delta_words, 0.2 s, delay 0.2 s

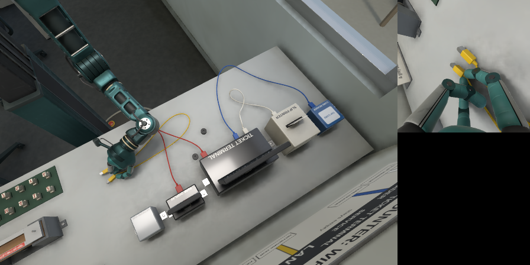R -344 783 153, -45 79 -42, 57 62 53, 17, tips 0 29 105, 9 5 151, -9 5 150. Base. Camera 798, -4 93 37, 100 5 0

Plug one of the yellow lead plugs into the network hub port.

R up 8 tipaway 0 close 15t500500502i493497496m507496496 B500500500
